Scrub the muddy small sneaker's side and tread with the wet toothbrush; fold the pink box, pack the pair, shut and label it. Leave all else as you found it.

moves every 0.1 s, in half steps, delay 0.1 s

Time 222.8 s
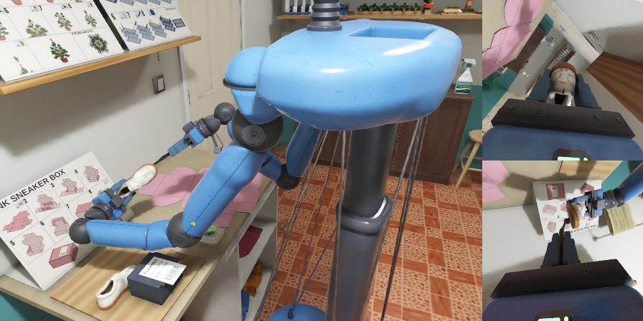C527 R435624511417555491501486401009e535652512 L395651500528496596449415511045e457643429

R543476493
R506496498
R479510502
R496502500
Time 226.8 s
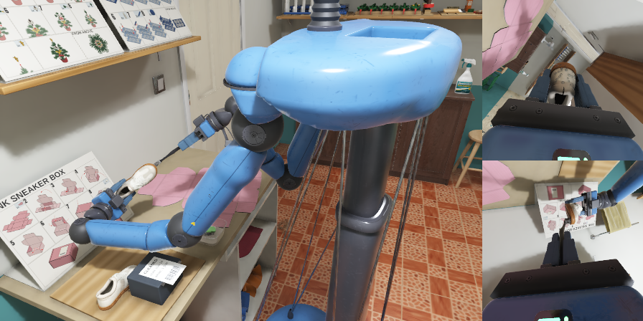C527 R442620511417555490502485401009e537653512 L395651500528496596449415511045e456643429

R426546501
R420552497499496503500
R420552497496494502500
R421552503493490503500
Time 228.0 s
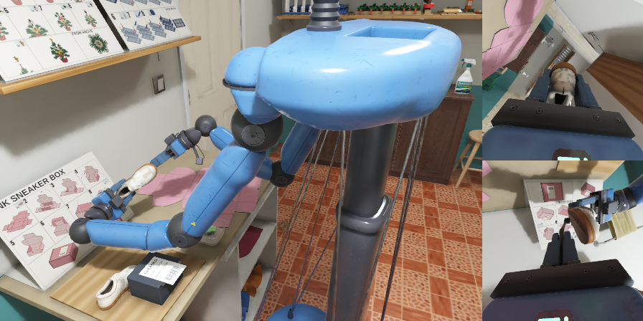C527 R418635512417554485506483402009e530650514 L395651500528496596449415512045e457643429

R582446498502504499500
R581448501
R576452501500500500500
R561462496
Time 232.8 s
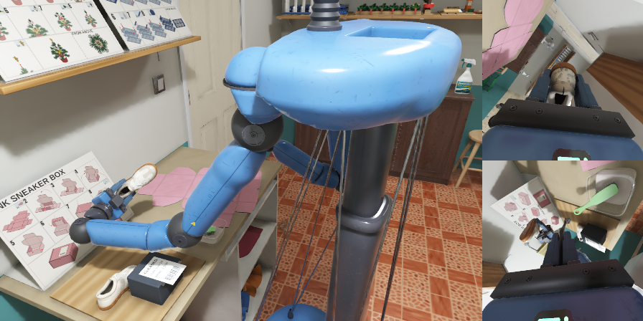C527 R470650501418554481557573464009e587655508 L395651500528496596449415512045e457643429

R556552463554452510500
R551548468548456510500
R542546471541462509500
R525564483524476505500
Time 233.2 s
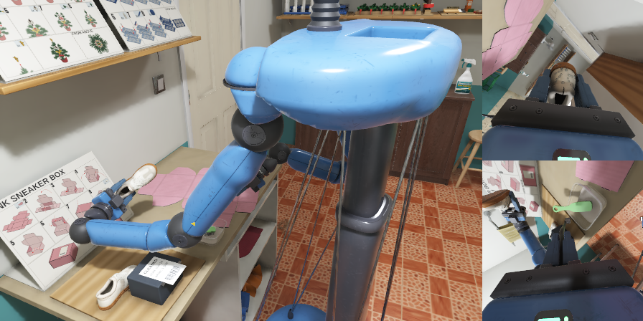C527 R482662493422557475555582515009e604650510 L395651500527496596449415512045e457643429

R508580494
R500574500
R500556500
R503530501
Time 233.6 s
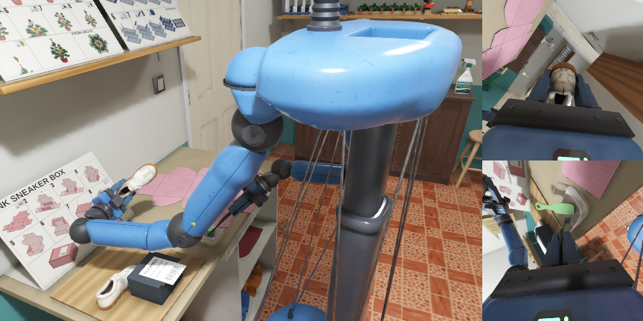C527 R484677492423558473553582524009e609647512 L395651500527496596449415512045e457643429

R503510501
hold
hold
R500500500
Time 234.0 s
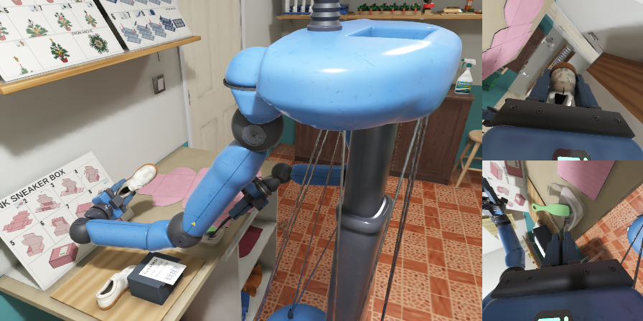C527 R484680492422557473552582524009e610647512 L395651500527496596449415512045e457643429

hold
R500500500502500499500
hold
hold
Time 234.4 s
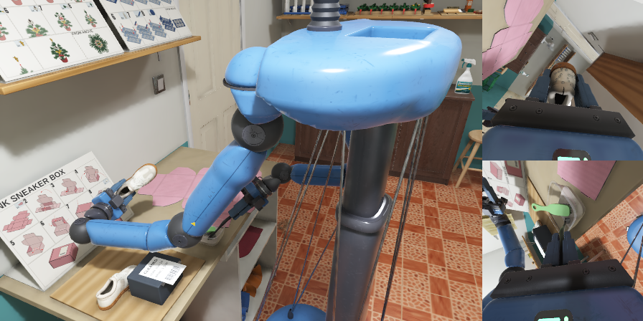C527 R484680492422557474552582524009e609647512 L395651500527496596449415512045e457643429

hold
hold
hold
hold
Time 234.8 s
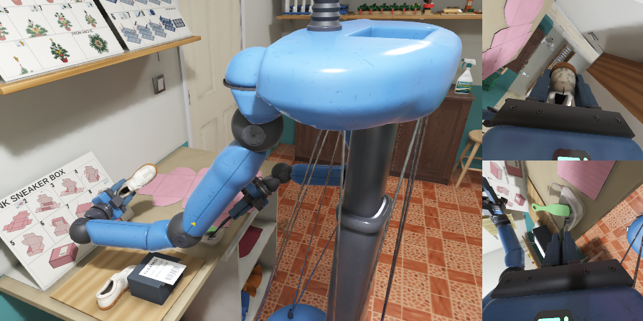C527 R484680492422557474552582524009e609647512 L395651500527496596449415512045e457643429

hold
hold
R500468500
R496432502497502499500
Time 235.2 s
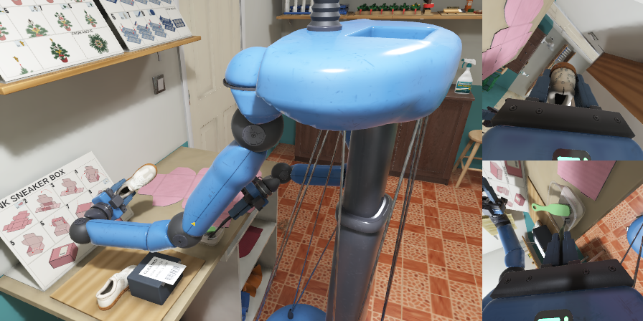C527 R484679492423557474552582524009e609647512 L395651500527496596449415512045e457643429

R476410510485514495500
R453404518469528493500
R431422527454540493500
R416448533445548493500
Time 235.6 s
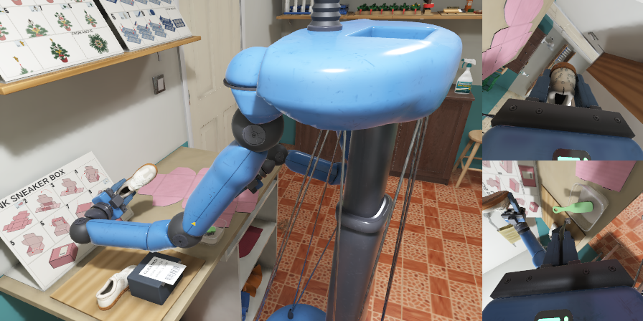C527 R477659494421556476557582502009e602650510 L395651500527496596449415512045e457643429

R411462535440550493500
R413468536440548491500
R413472536437546490500
R411472535437546490500
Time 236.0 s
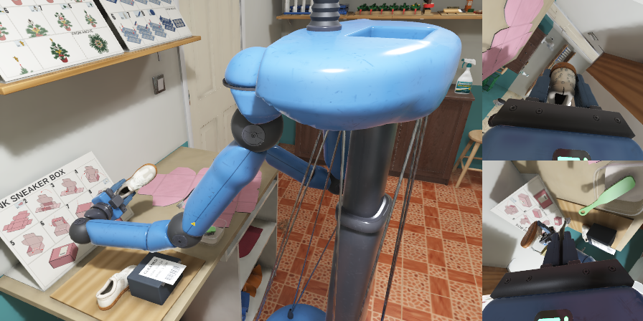C527 R457651502416552482552565445009e580657508 L395651500527497596449415512045e457643429

R413472535436544488500
R413472536435542486500
R413472535435542486500
R414474534437542485500
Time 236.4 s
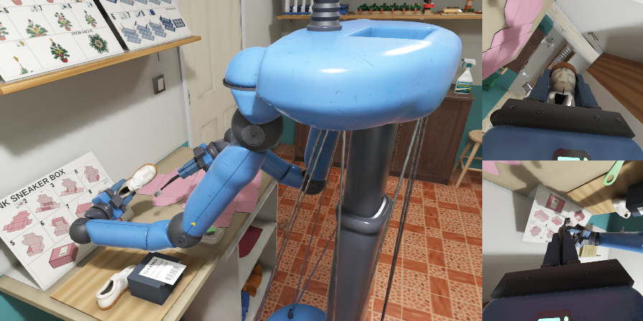C527 R437645511416552484531523408009e557657510 L395651500527496596449415512045e457643429

R426476531444538486500
R442480522456532488500
R467486499475518493500
R490492476
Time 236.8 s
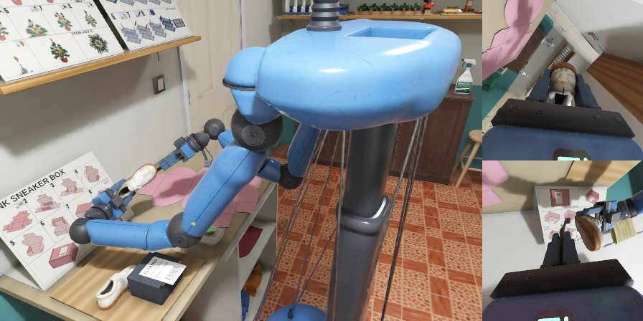C527 R422641516417554486506484401009e538653514 L395652501527496596449415512045e457643429

R502496473
R504496479500500500500
R502498488
hold
